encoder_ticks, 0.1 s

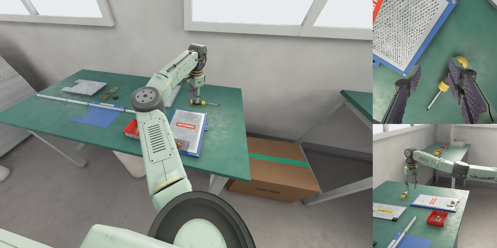R joints -41 99 84 61 -96 -100 34, 857 111 92, -1 -1 -100, 82 57 -2, 46. Torso joints 561. Base. Head 13 47. Camera 234 18 531, 67 16 -73, 23 -97 0
1579,3169,3005,2747,960,914,2434,46,561,0,0,2048,2199,2581

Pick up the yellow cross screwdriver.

1659,3169,3016,2607,986,920,2707,46,561,0,0,2048,2199,2581
